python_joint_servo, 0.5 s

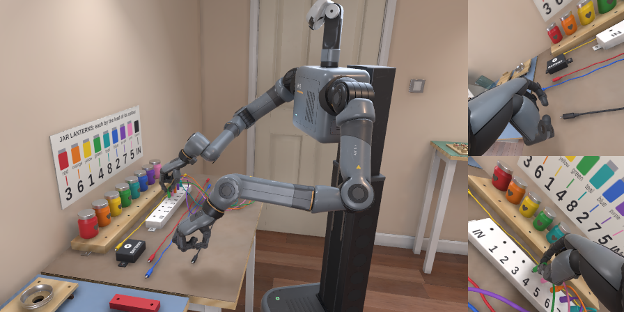R joints 41 36 -64 91 13 -71 80, 631 -109 75, 4 -4 -100, 98 -20 5, 0, tips 25 45 121, 25 64 124, 6 44 75, -13 40 66. L joints 4 33 -15 102 18 -61 24, 568 308 59, 0 0 -100, -100 -2 0, 8, tips 17 -29 107, 26 -64 108, 6 -43 75, -13 -40 66. Torso joints 732. Base. Camera 597 1139 617, -17 -93 -31, -98 17 1
right.servo_j([0.722, 0.635, -1.123, 1.581, 0.234, -1.232, 1.399])
right.gripper.move(0.000)
right.move_thumb(0.025, 0.045, 0.121)
right.move_index(0.025, 0.064, 0.124)
right.move_middle(0.006, 0.044, 0.075)
right.move_ring(-0.013, 0.040, 0.066)
left.servo_j([0.064, 0.568, -0.265, 1.784, 0.316, -1.070, 0.427])
left.gripper.move(0.008)
left.move_thumb(0.017, -0.029, 0.107)
left.move_index(0.026, -0.064, 0.108)
left.move_middle(0.006, -0.043, 0.075)
left.move_ring(-0.013, -0.040, 0.066)
torso.move(0.732)
base.move(0.000, 0.000, 0.000)

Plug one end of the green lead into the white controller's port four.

right.servo_j([0.712, 0.626, -1.130, 1.559, 0.221, -1.212, 1.405])
right.move_thumb(0.025, 0.053, 0.118)
right.move_index(0.024, 0.055, 0.121)
left.servo_j([0.067, 0.567, -0.266, 1.781, 0.316, -1.069, 0.427])
left.move_middle(0.006, -0.043, 0.074)
left.move_ring(-0.013, -0.041, 0.066)
